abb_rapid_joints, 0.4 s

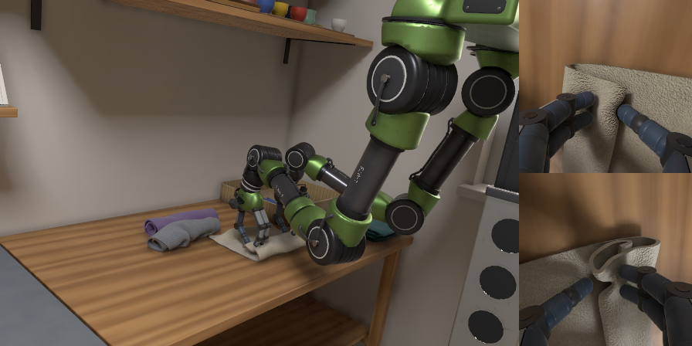R joints -18 14 99 -8 -92 -161, 514 -82 36, -31 0 -95, -95 5 31, 26, tips 0 -22 146, 12 21 147, -12 22 147. L joints -17 13 101 -8 -93 -162, 510 94 39, -31 0 -95, 95 6 -31, 24, tips 0 21 146, 12 -20 147, -12 -20 147. Torso joints 588. Base. Camera -292 1039 533, 63 -74 -23, -73 -67 13
T_ROB_R: MoveAbsJ [-18.1,13.9,98.6,-8.4,-92.2,-161.2], vmax, fine, tool0;
T_ROB_R: g_MoveTo 26.2;
T_ROB_R: Set_thumb [0.0,-21.8,145.7];
T_ROB_R: Set_index [11.5,21.3,147.0];
T_ROB_R: Set_middle [-11.5,21.6,146.8];
T_ROB_L: MoveAbsJ [-16.9,12.8,100.6,-8.2,-92.9,-162.1], vmax, fine, tool0;
T_ROB_L: g_MoveTo 24.1;
T_ROB_L: Set_thumb [0.0,21.5,145.7];
T_ROB_L: Set_index [11.5,-19.5,146.9];
T_ROB_L: Set_middle [-11.5,-19.9,146.8];
Set_torso [587.9];
Set_base [0.0,0.0,0.0];

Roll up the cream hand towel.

T_ROB_R: MoveAbsJ [-18.2,13.5,99.5,-8.9,-90.6,-161.0], vmax, fine, tool0;
T_ROB_R: g_MoveTo 33.4;
T_ROB_R: Set_thumb [0.0,-25.9,145.6];
T_ROB_R: Set_index [11.5,24.5,147.2];
T_ROB_R: Set_middle [-11.5,24.9,146.5];
T_ROB_L: MoveAbsJ [-17.1,12.3,101.4,-9.1,-91.1,-162.0], vmax, fine, tool0;
T_ROB_L: g_MoveTo 32.4;
T_ROB_L: Set_thumb [0.0,25.5,145.7];
T_ROB_L: Set_index [11.5,-23.4,146.9];
T_ROB_L: Set_middle [-11.5,-23.8,146.8];
Set_base [0.0,-0.1,0.0];
